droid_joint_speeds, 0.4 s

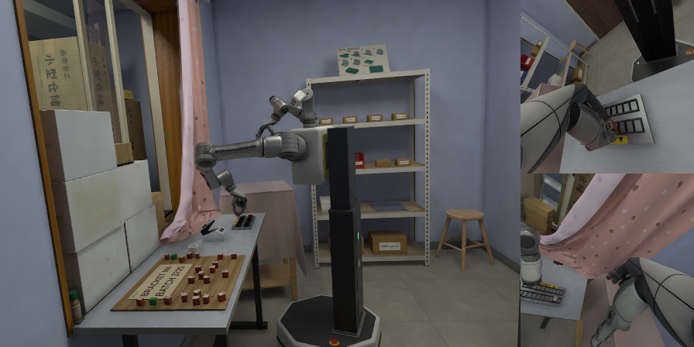R joints 88 90 -42 133 -84 93 -114, 407 -242 483, 0 0 -100, 100 0 0, 104, tips 9 -10 133, 25 112 135, 7 113 135, -11 113 131. L joints 83 39 -105 92 -60 41 89, 507 13 93, 26 0 -97, 69 70 19, 7, tips 16 -35 134, 17 -68 135, 7 -48 68, -11 -47 60. Torso joints 732. Base. Camera -474 1725 598, 43 -89 -14, -90 -42 -7

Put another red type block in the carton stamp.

[0.01, 0.00, 0.00, 0.00, 0.00, 0.01, 0.01, 0.00, 0.000, 0.000, 0.000, 0.000, 0.000, 0.000, 0.000, 0.000, 0.000, 0.000, 0.000, 0.000, 0.02, -0.75, 0.22, -0.89, 0.22, 0.58, -0.79, 1.00, 0.000, 0.000, 0.000, 0.000, 0.000, 0.000, 0.000, 0.000, 0.000, 0.000, 0.000, 0.000, 0.000, 0.000, 0.000, 0.000]
